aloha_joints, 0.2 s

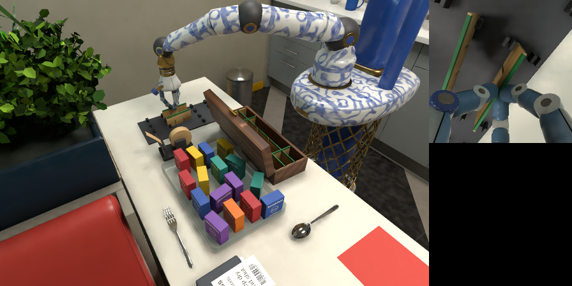R joints 20 70 -31 52 33 65 44, 589 -337 61, 1 0 -100, 0 -100 0, 2, tips 0 -12 146, 6 4 147, -8 4 146. Torso joints 578. Base. Camera 905 584 674, -36 -66 -66, -86 51 -4
[0.345, 1.230, -0.544, 0.900, 0.572, 1.128, 0.763, 0.02, 0.000, -0.012, 0.146, 0.006, 0.004, 0.147, -0.008, 0.004, 0.146, 0.578, 0.000, 0.000, 0.000]

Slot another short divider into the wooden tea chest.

[0.345, 1.230, -0.544, 0.900, 0.572, 1.128, 0.763, 0.10, 0.000, 0.010, 0.134, -0.018, -0.011, 0.127, 0.018, -0.011, 0.126, 0.578, 0.000, 0.000, 0.000]
